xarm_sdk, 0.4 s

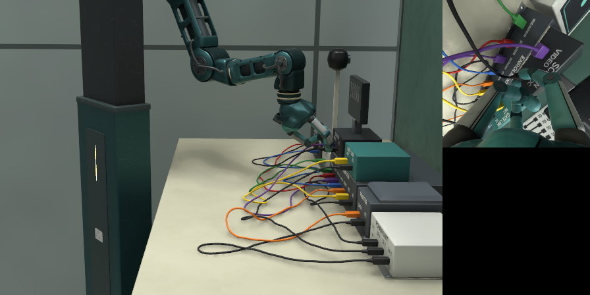R 246 -461 106, 54 -38 -75, 61 -43 66, 20, tips 0 29 103, 12 7 150, -11 6 149. Base. Camera -916 -1564 480, 58 78 -23, 80 -60 1
arm.set_servo_cartesian([245.6, -460.8, 106.1, 138.5, -0.2, 54.8])
arm.set_gripper_position(117)
arm.move_thumb(0.0, 29.2, 103.4)
arm.move_index(12.2, 7.0, 150.1)
arm.move_middle(-10.6, 6.1, 149.2)
base.move(0.0, 0.0, 0.0)

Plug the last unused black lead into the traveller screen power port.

arm.set_servo_cartesian([253.3, -467.2, 106.0, 138.3, 0.0, 54.9])
arm.set_gripper_position(33)
arm.move_thumb(0.0, 29.1, 104.0)
arm.move_index(-2.5, -1.8, 141.0)
arm.move_middle(3.5, -1.4, 140.5)
base.move(0.3, 0.0, 0.0)
